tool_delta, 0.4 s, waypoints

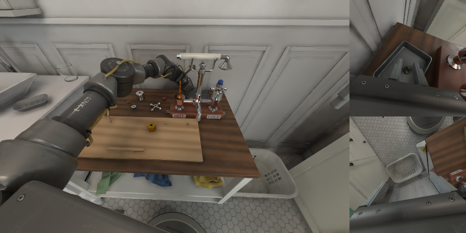R 462 188 225, 0 100 0, -96 0 28, 110. L 141 416 637, 74 67 9, 12 0 -99, 28. Base. Head 16 44. Camera 459, 0 70 72, 100 0 0

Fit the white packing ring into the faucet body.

R500501500 L515499485500501500500 B500500500
